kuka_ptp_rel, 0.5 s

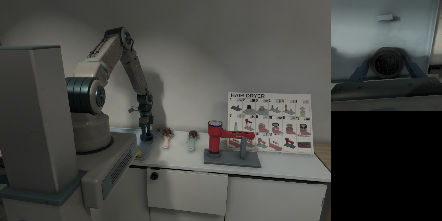R joints -4 60 -10 96 22 26 -112, 588 -33 23, 0 0 -100, 100 2 1, 85. Torso joints 585. Base. Camera -568 -400 557, 93 20 -31, 21 -98 -2

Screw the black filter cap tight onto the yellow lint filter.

PTP_REL {A1 -0.29, A2 -1.39, A3 -0.52, A4 0.72, A5 0.11, A6 0.77, A7 -0.21}
GRIP(66.2)
